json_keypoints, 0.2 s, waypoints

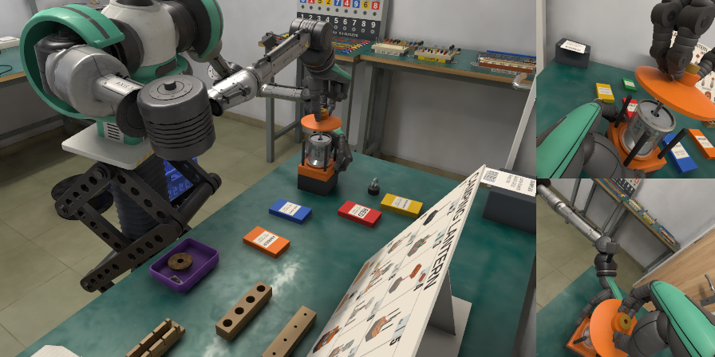R 442 82 199, 0 1 -100, 21 98 1, 25, tips 15 27 124, 24 67 125, 6 67 125, -10 43 56, -22 42 51. L 444 98 60, -17 -82 -55, -98 20 0, 71, tips 15 -5 125, 24 -91 126, 6 -91 125, -10 -43 56, -22 -42 51. Base. Camera 616 -802 561, -28 81 -52, 95 32 -1
{"right": {"points": [441.7, 81.1, 319.0, 437.4, 60.4, 198.8, 446.9, 104.1, 199.2], "thumb": [15.1, 27.3, 124.0], "index": [23.7, 67.3, 125.3], "middle": [6.1, 66.7, 124.9], "ring": [-9.8, 43.0, 55.8], "little": [-21.9, 41.7, 50.9]}, "left": {"points": [464.6, 196.1, 125.4, 400.1, 107.2, 59.3, 488.7, 88.7, 59.7], "thumb": [15.4, -5.1, 124.9], "index": [23.6, -90.5, 126.5], "middle": [6.3, -90.7, 124.7], "ring": [-9.9, -43.2, 55.7], "little": [-21.9, -42.1, 50.9]}, "base": [0.0, 0.0, 0.000]}

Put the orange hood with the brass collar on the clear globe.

{"right": {"points": [441.7, 81.9, 299.6, 438.7, 66.8, 179.7, 445.1, 96.5, 179.6], "thumb": [16.3, 43.1, 119.9], "index": [22.5, 58.6, 123.2], "middle": [5.8, 61.0, 122.2], "ring": [-9.9, 43.2, 55.7], "little": [-21.4, 41.3, 50.8]}, "left": {"points": [464.9, 195.6, 125.2, 406.6, 105.5, 59.3, 481.5, 89.4, 59.6], "thumb": [15.5, -29.3, 122.9], "index": [22.4, -78.4, 127.3], "middle": [5.9, -78.4, 123.0], "ring": [-10.1, -42.6, 56.0], "little": [-21.3, -41.3, 51.6]}, "base": [-0.6, -0.3, 0.000]}
